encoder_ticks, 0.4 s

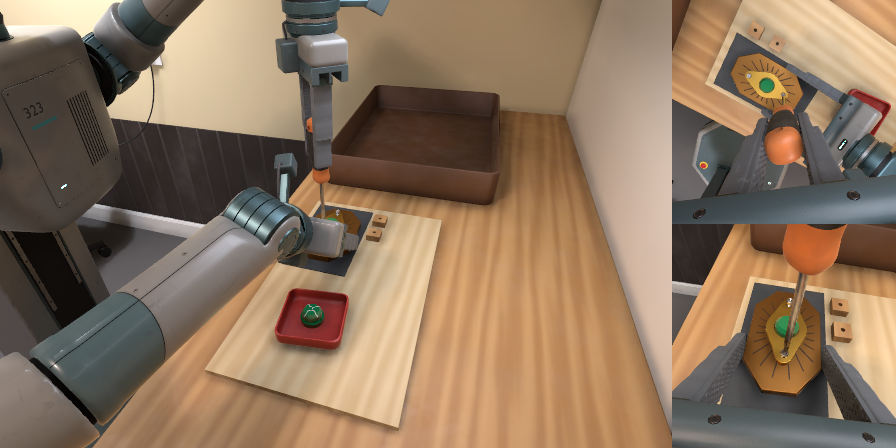R joints 78 51 -80 115 -81 44 -21, 583 -68 829, 16 76 -63, 98 -20 0, 88. L joints 127 2 -112 80 -49 81 93, 580 -75 992, 0 0 -100, 45 -89 0, 33. Torso joints 523. Base. Camera 674 -622 1256, -10 81 -58, 99 11 -2
2930,2624,1134,3359,1126,2552,1807,88,3494,2072,776,2954,1486,2965,3111,33,523,0,0,2048

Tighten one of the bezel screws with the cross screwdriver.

2929,2623,1133,3358,1126,2552,1807,77,3575,2024,639,2947,1621,2885,3707,0,523,0,0,2048
